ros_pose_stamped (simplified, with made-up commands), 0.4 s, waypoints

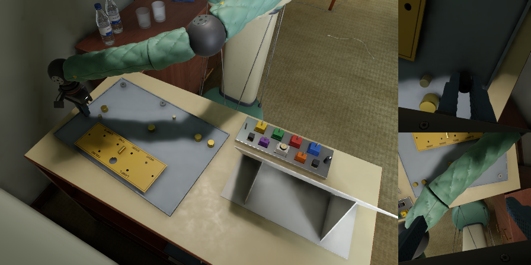R 736 -83 1364, 0 0 -100, 0 -100 0, 110. L 859 -283 860, 0 0 -100, 7 -100 0, 16. Camera 1184 457 1660, -49 -30 -82, -53 85 1
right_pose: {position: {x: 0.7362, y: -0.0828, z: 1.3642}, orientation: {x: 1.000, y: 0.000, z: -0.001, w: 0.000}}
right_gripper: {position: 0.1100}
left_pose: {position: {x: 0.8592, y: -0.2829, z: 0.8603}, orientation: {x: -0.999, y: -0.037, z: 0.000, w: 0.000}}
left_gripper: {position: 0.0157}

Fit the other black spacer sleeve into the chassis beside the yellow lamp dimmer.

right_pose: {position: {x: 0.7358, y: -0.0827, z: 1.3644}, orientation: {x: 1.000, y: 0.000, z: -0.001, w: 0.000}}
left_pose: {position: {x: 0.8570, y: -0.2796, z: 0.9120}, orientation: {x: -0.999, y: -0.037, z: 0.001, w: 0.000}}
left_gripper: {position: 0.0000}
